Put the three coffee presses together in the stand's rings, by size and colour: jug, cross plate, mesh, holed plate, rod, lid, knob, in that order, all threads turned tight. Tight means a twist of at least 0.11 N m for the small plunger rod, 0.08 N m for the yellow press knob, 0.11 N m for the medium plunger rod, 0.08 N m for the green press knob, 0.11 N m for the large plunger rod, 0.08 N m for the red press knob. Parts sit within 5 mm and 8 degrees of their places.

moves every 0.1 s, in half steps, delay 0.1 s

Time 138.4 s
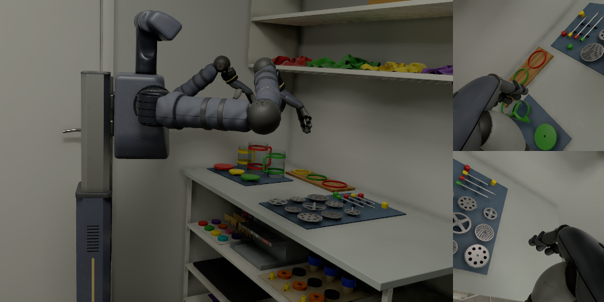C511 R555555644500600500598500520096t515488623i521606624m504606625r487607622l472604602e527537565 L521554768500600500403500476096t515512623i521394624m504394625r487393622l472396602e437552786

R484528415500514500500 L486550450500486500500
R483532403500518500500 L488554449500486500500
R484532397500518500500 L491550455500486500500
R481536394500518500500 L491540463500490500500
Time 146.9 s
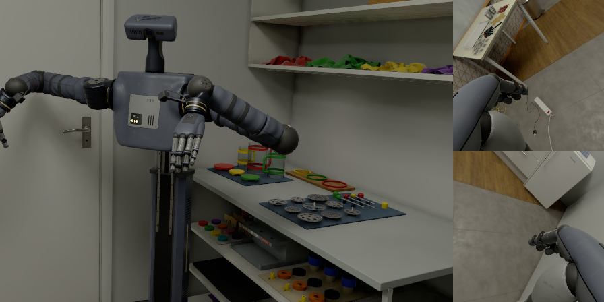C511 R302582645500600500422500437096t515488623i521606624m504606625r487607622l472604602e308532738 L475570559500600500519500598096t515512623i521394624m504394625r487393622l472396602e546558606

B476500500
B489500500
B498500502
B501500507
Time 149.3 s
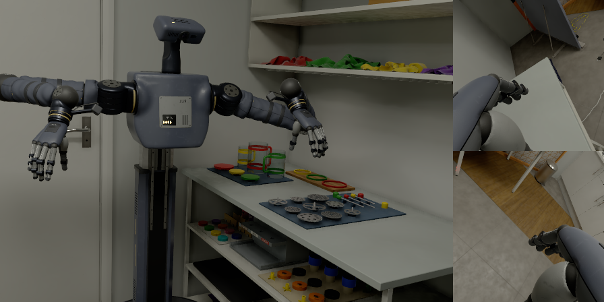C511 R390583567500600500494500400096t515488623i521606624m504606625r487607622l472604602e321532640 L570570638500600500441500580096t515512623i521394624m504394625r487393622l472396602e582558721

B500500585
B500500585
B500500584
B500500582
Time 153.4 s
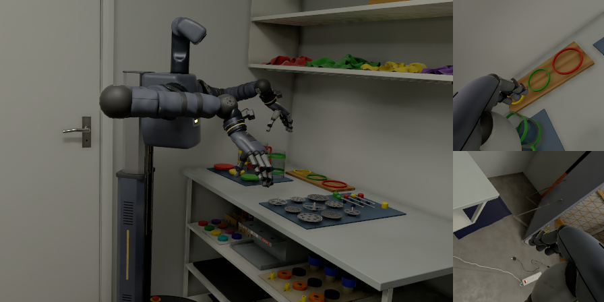C511 R523583581500600500577500436096t515488623i521606624m504606625r487607622l472604602e428532568 L564576790500600500417500444096t515520619i521396624m504395625r487395621l472395602e493544837

L470518583500438502500t500493504
L470518583500438502500t500497502l500499500
L468520584500436500500t500497502
L468520584502436500500i500502501m500501500l500500501
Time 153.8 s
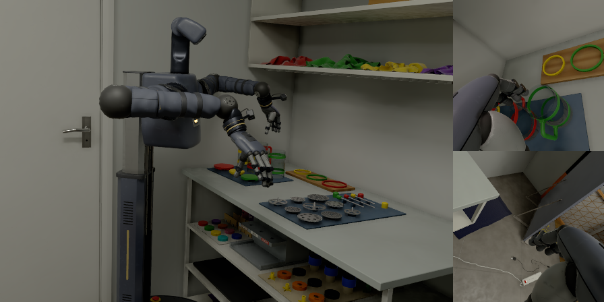C511 R523583581500600500577500436096t515488623i521606624m504606625r487607622l472604602e428532568 L557580808500600499451499413096t515512623i521397625m504396626r488396622l472397603e484527839

L470520583502438501500t500492502i500505502m500503500
L470520583500438502500t500499500i500500501m500501500
L468520584500438500500m500499500
L468518584500438500500i500497499
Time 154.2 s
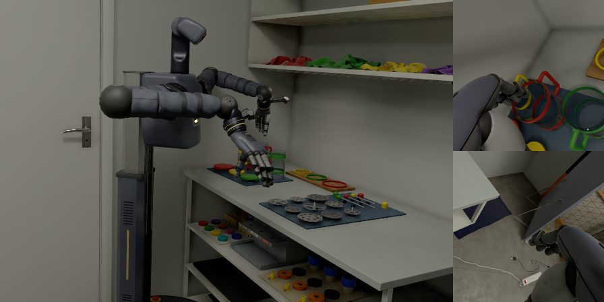C511 R523583581500600500577500436096t515488623i521606624m504606625r487607622l472604602e428532568 L550584826500600500497500400093t515507624i521400626m504398625r487396622l472398603e480520838

L470518583500438500500
L470520583502438501500
L470520581502438501500
L470520581500438500500
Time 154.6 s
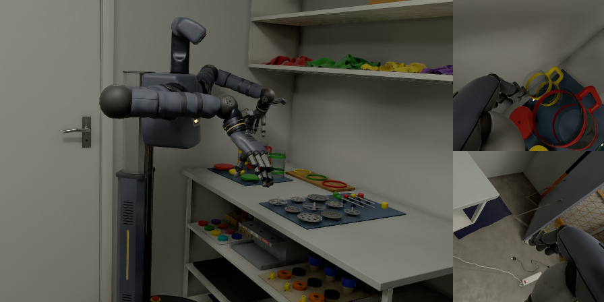C511 R523583581500600500577500436096t515488623i521606624m504606625r487607622l472604602e428532568 L543589844500600500544500410096t515509623i521399626m504396626r487396622l472398603e479518838

L468520584500438500500
L468520584500438500500
L470520581500440502500
L474528572500446502500
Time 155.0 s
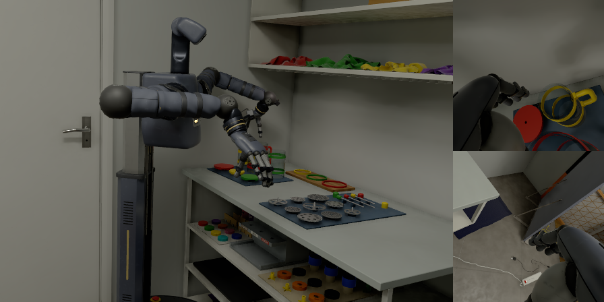C511 R523583581500600500577500436096t515488623i521606624m504606625r487607622l472604602e428532568 L536593862501600499580499440096t515509623i521399626m504396626r487396622l472398603e480521839

L479542560502454500500
L485548541502470500500
L494546516
L499532502
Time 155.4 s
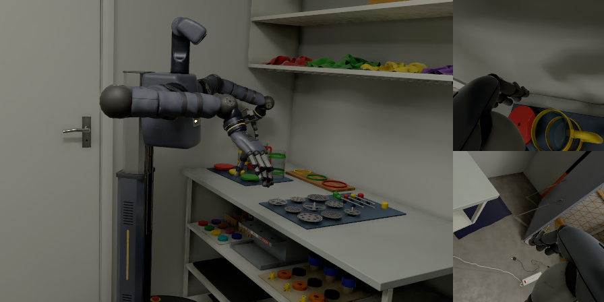C511 R524583581500600500577500436096t515488623i521606624m504606625r487607622l472604602e428532568 L531601875500600500596500470096t515509623i521399626m504396626r487396622l472398603e484530839

R500500498
hold
hold
L500504498
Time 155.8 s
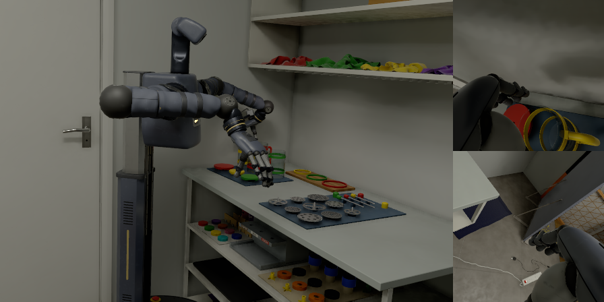C511 R523583581500600500577500436096t515488623i521606624m504606625r487607622l472604602e428532568 L531605876500600500596500471096t515509623i521399626m504396626r487396622l472398603e485532839

L497518497
L495534495
L497542497
L500544498
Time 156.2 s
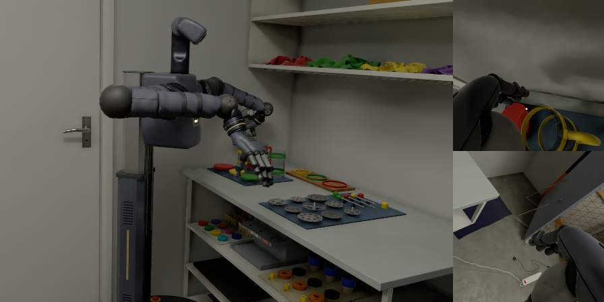C511 R523583581500600500577500436096t515488623i521606624m504606625r487607622l472604602e428532568 L530609875500600500596500471096t515509623i521399626m504396626r487396622l472398603e485533839

L500536500
L500526500
L500514500
hold
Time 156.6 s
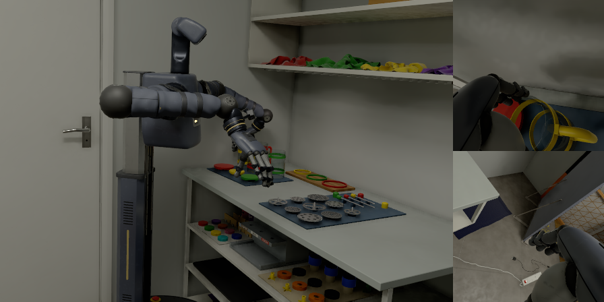C511 R524583581500600500577500436096t515488623i521606624m504606625r487607622l472604602e428532568 L530617875500600500596500471096t515509623i521399626m504396626r487396622l472398603e487537839

hold
hold
Lt500488501i500506500m500508500r500508500l501502501
Lt500484501i500509500m500511500r500511500l501505503
Li500510500m500511500r500511500
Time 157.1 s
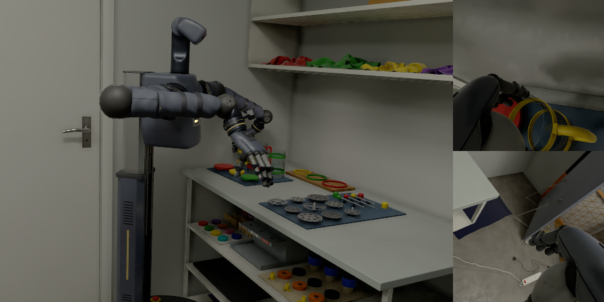C511 R523583581500600500577500436096t515488623i521606624m504606625r487607622l472604602e428532568 L530618875500600500596500471087t515503624i521402626m504400626r488401622l472398604e487537839

Lt500495500i500509499m500512500r500511500l500504502
Li500498500m500499500r500503500l500507503
Lt500492500i500499500m500498499
Lt500482500i500503501m500498500
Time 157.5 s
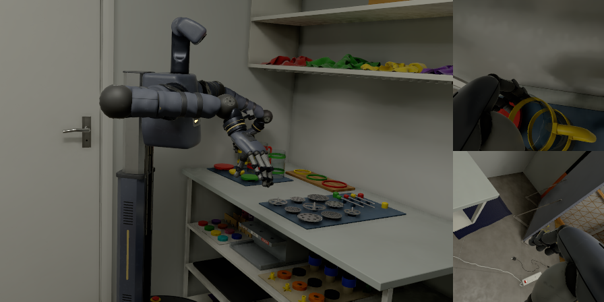C511 R523583581500600500577500436096t515488623i521606624m504606625r487607622l472604602e428532568 L530618875500600500596500471072t515496624i521408626m504409626r488411622l472406607e487537839

Lt501480499i500508501m500503500
Lm500504500
Lt501483498i500513500m500508499r500503500l500503501
Lt501483498m500509499
Lt501482498m500508500r500503500
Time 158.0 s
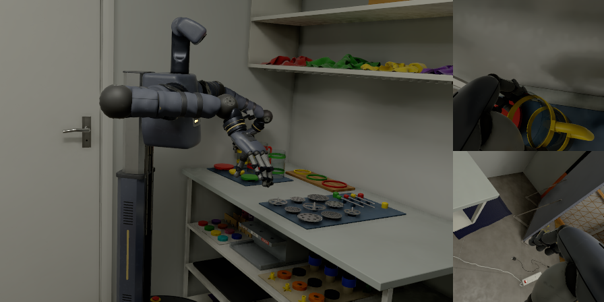C511 R523583581500600500577500436096t515488623i521606624m504606625r487607622l472604602e428532568 L530618875500600500596500471068t515490625i521408626m504408625r488411622l472410609e487537839

Li499511500
hold
hold
L500476500
L500450500
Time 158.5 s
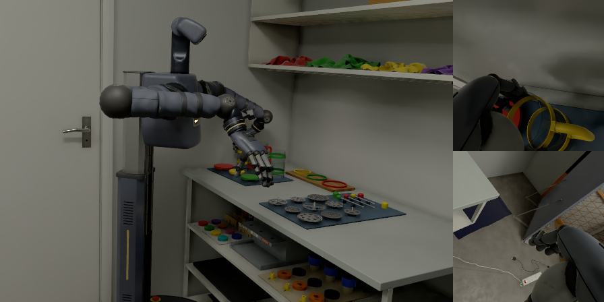C511 R524583581500600500577500436096t515488623i521606624m504606625r487607622l472604602e428532568 L530618875500600500596500471068t515491625i521409625m504408625r488413622l472411609e487537839

L500424500
L498406499
L498396500
L500396500
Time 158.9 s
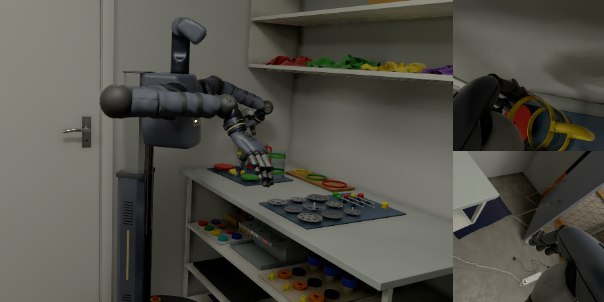C511 R524583581500600500577500436096t515488623i521606624m504606625r487607622l472604602e428532568 L530603875500600500596500471068t515491625i521409625m504408625r488413622l472411609e484529839

L500402500
L500412500e494458493
L500432500e500454490
L500452500e506462490
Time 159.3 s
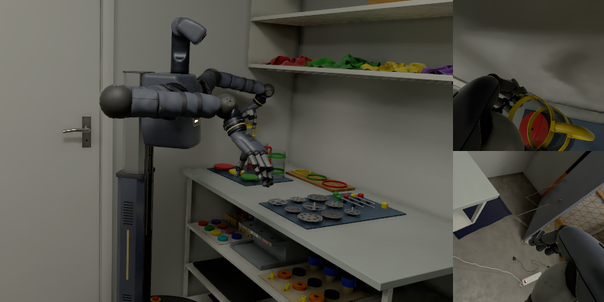C511 R523583581500600500577500436096t515488623i521606624m504606625r487607622l472604602e428532568 L530582875500600500596500471068t515491625i521409625m504408625r488413622l472411609e481521838

L500474500e505478495
hold
hold
hold
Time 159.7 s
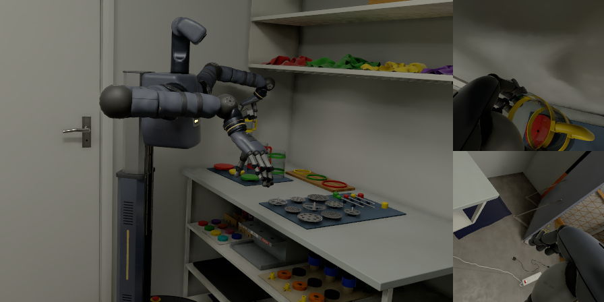C511 R524583581500600500577500436096t515488623i521606624m504606625r487607622l472604602e428532568 L530575875500600500596500471068t515491625i521409625m504408625r488413622l472411609e482515837

R498500499 L501500498
B500500496
L500498498 B500500487
B500500475
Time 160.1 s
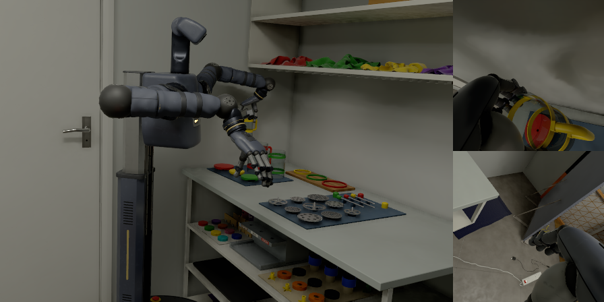C511 R523582580500600500577500436096t515488623i521606624m504606625r487607622l472604602e427532568 L531576875500600500596500470068t515491625i521409625m504408625r488413622l472411609e482516837

L501498498 B500500464
B500500456
R497500497 L501498498500500502500 B500500448
B500500441
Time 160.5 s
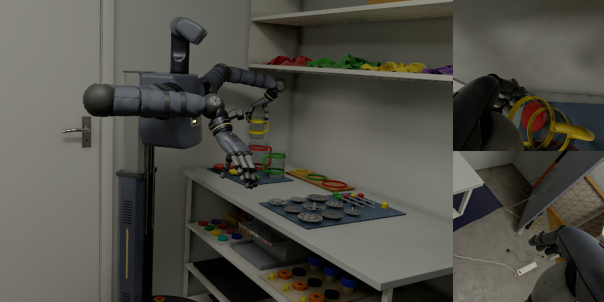C511 R510582573500600500570500429096t515488623i521606624m504606625r487607622l472604602e414532571 L547576865500600500592500461068t515491625i521409625m504408625r488413622l472411609e495516832

B500500434
L500498498 B500500429
L501498498 B500500425
B500500422
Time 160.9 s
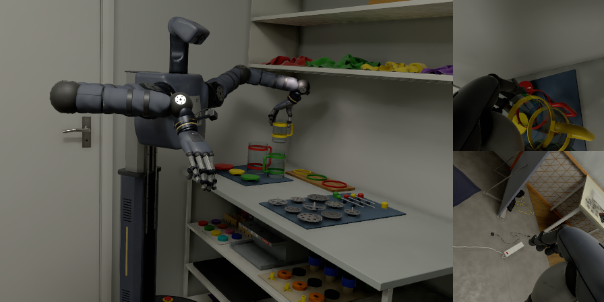C511 R483582563500600500555500417096t515488623i521606624m504606625r487607622l472604602e388532579 L576576841499600500583500444068t515491625i521409625m504408625r488413622l472411609e519516820

B500500421
R498500500 B500500420
B500500421
B500500424
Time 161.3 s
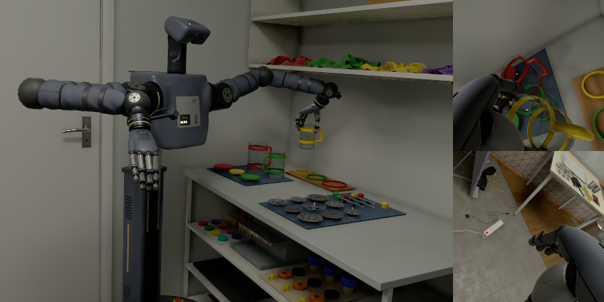C511 R447582557500600500534500406096t515488623i521606624m504606625r487607622l472604602e359532596 L605576806499600500567501426068t515491625i521409625m504408625r488413622l472411609e544516798

B500500428
B500500433
R500500500 B500500439
B500500447
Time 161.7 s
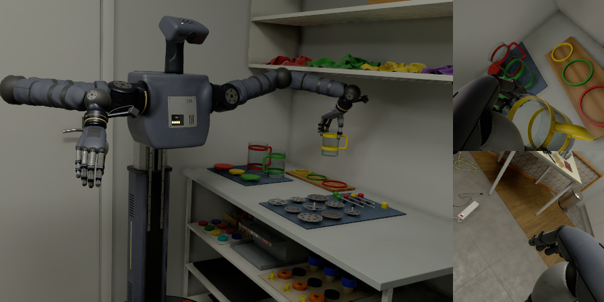C511 R414582560500600500512500401096t515488623i521606624m504606625r487607622l472604602e337532618 L623576767499600500549501413068t515491625i521409625m504408625r488413622l472411609e562516774

L499500502 B500500455
B500500463
R502500500 L499498502 B500500472
B500500482
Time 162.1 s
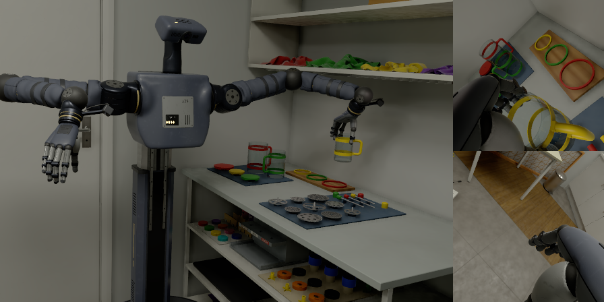C511 R394583566500600500498500400096t515488623i521606624m504606625r487607622l472604602e325532634 L630576741500600500536501407068t515491625i521409625m504408625r488413622l472411609e571516756

R502500500 L501498504
B493500499
B481500501
B467500501
